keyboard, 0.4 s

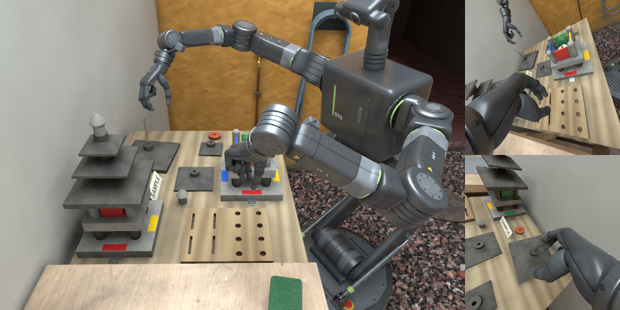R -252 524 1078, 19 95 -24, -79 0 -61, 50, tips 15 14 124, 24 79 125, 6 79 125, -10 40 66, -22 39 59. L 42 503 633, 0 100 0, 46 0 -89, 20, tips 15 -29 125, 23 -64 125, 7 -64 125, -10 -40 66, -21 -39 59. Base. Camera 700, 0 56 83, 100 0 0

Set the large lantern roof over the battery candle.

R> a5 r4 s5 e1 x1 L> s1
